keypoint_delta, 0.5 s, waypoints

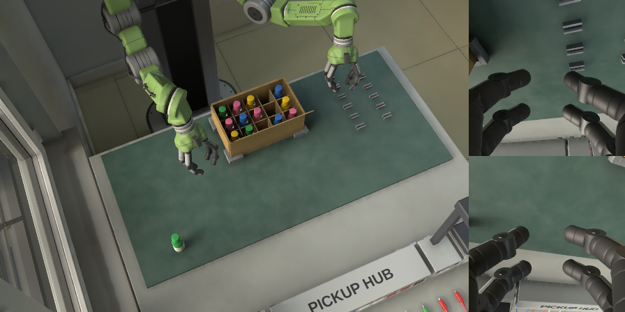R -158 1463 752, 27 92 -30, 77 -2 64, 30, tips 19 -23 147, 18 23 147, -18 23 147, -18 -24 147. L 286 1488 1044, 6 92 -40, 99 0 15, 29, tips 18 23 146, 18 -23 147, -18 -24 147, -18 24 147. Base. Camera 1647, -4 88 47, 100 4 0

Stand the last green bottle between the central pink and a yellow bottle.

R438530317461505505482507487i500500500m500500500r500501500 L500500500504500500496500499t500501500i500500500m500500500r500500500
